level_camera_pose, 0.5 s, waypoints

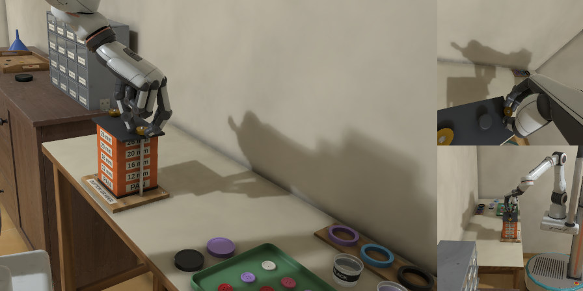R -149 337 909, 1 100 0, 99 -1 -15, 18, tips 18 48 175, 35 87 178, 9 88 177, -14 60 80, -31 59 72. Base. Camera 1331, 3 38 93, 100 -9 0
R463584477501600500599499485018t500500500i500500500m500500500r500500500l500500500 B500500500

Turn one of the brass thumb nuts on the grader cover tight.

R463584477500600500599500485019t500498500i500501500m500501500r500499500l501500501
